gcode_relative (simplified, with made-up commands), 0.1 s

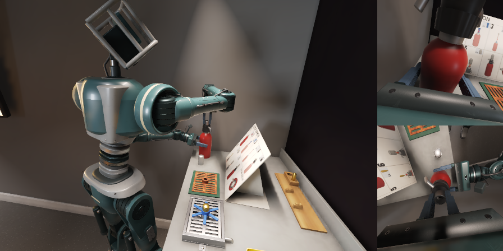R 569 -133 246, 0 -1 -100, -40 92 -1, 25. L 572 -137 99, 41 -90 -18, -91 -41 0, 83. Base. Camera -394 -625 573, 79 52 -31, 56 -83 4

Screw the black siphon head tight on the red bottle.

T1 G91 G1 X0.1 Y0.1 Z0.0 A-0.3 B0.2 C-11.3 S0.4
T2 G91 G1 X0.0 Y0.0 Z0.0 A0.0 B0.0 C0.0 S72.8
